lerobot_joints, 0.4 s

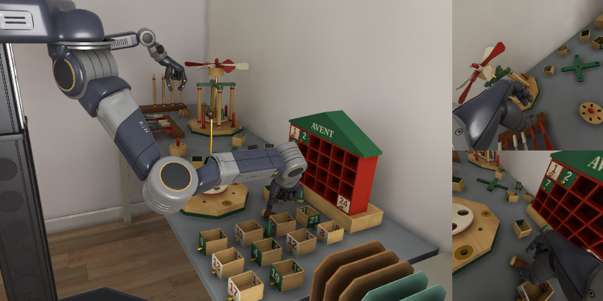R joints 56 52 -72 64 83 -64 -36, 549 -259 53, -15 23 -96, 82 57 0, 20, tips 15 23 124, 15 72 125, 6 43 74, -10 40 66, -21 39 59. L joints 87 85 -81 93 82 -62 6, 485 449 254, 0 0 -100, -100 0 0, 26, tips 15 -26 125, 24 -67 125, 7 -67 125, -10 -40 66, -21 -39 59. Torso joints 581. Base. Camera 23 -1005 568, 41 83 -37, 90 -43 4
{"right_j1.pos": 56.1, "right_j2.pos": 52.1, "right_j3.pos": -72.4, "right_j4.pos": 64.0, "right_j5.pos": 83.2, "right_j6.pos": -63.7, "right_j7.pos": -35.7, "right_grip.pos": 21, "right_thumb_x.pos": 15.1, "right_thumb_y.pos": 22.6, "right_thumb_z.pos": 124.1, "right_index_x.pos": 15.0, "right_index_y.pos": 71.8, "right_index_z.pos": 125.1, "right_middle_x.pos": 5.7, "right_middle_y.pos": 43.4, "right_middle_z.pos": 73.8, "right_ring_x.pos": -10.1, "right_ring_y.pos": 40.1, "right_ring_z.pos": 66.5, "right_little_x.pos": -21.1, "right_little_y.pos": 39.2, "right_little_z.pos": 59.4, "left_j1.pos": 87.0, "left_j2.pos": 85.1, "left_j3.pos": -81.0, "left_j4.pos": 92.8, "left_j5.pos": 81.8, "left_j6.pos": -62.3, "left_j7.pos": 5.8, "left_grip.pos": 27, "left_thumb_x.pos": 14.7, "left_thumb_y.pos": -26.5, "left_thumb_z.pos": 124.7, "left_index_x.pos": 24.0, "left_index_y.pos": -67.3, "left_index_z.pos": 125.1, "left_middle_x.pos": 6.5, "left_middle_y.pos": -67.1, "left_middle_z.pos": 125.3, "left_ring_x.pos": -9.9, "left_ring_y.pos": -40.0, "left_ring_z.pos": 66.2, "left_little_x.pos": -21.4, "left_little_y.pos": -39.3, "left_little_z.pos": 59.2, "t1.pos": 581.2, "forward.pos": 0.0, "left.pos": 0.0, "turn_left.pos": 0.0}

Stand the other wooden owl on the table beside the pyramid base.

{"right_j1.pos": 56.2, "right_j2.pos": 52.0, "right_j3.pos": -72.4, "right_j4.pos": 63.5, "right_j5.pos": 82.5, "right_j6.pos": -63.0, "right_j7.pos": -35.1, "right_grip.pos": 21, "right_thumb_x.pos": 15.3, "right_thumb_y.pos": 22.3, "right_thumb_z.pos": 124.1, "right_index_x.pos": 15.5, "right_index_y.pos": 71.9, "right_index_z.pos": 125.1, "right_middle_x.pos": 5.6, "right_middle_y.pos": 43.5, "right_middle_z.pos": 73.7, "right_ring_x.pos": -10.2, "right_ring_y.pos": 40.1, "right_ring_z.pos": 65.8, "right_little_x.pos": -21.6, "right_little_y.pos": 39.1, "right_little_z.pos": 59.3, "left_j1.pos": 87.0, "left_j2.pos": 85.1, "left_j3.pos": -81.0, "left_j4.pos": 92.9, "left_j5.pos": 81.8, "left_j6.pos": -62.3, "left_j7.pos": 5.8, "left_grip.pos": 27, "left_thumb_x.pos": 14.8, "left_thumb_y.pos": -26.2, "left_thumb_z.pos": 124.7, "left_index_x.pos": 23.6, "left_index_y.pos": -67.6, "left_index_z.pos": 125.1, "left_middle_x.pos": 6.5, "left_middle_y.pos": -67.2, "left_middle_z.pos": 125.3, "left_ring_x.pos": -10.0, "left_ring_y.pos": -40.6, "left_ring_z.pos": 65.4, "left_little_x.pos": -21.1, "left_little_y.pos": -39.4, "left_little_z.pos": 59.2, "t1.pos": 581.2, "forward.pos": 0.0, "left.pos": 0.0, "turn_left.pos": 0.0}
